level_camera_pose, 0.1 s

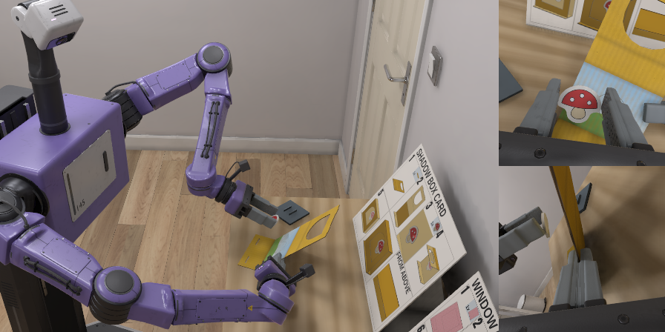R 86 1010 1078, 11 27 96, 68 68 -27, 1. L 72 968 1199, 87 46 -16, -13 -9 -99, 48. Base. Camera 1863, 1 56 83, 100 -2 0
R522753520511527596568568473001 L518742550587546484487491401048 B500500500

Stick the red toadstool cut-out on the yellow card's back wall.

R522753520511527596568568473000 L517745541590533471470496405039
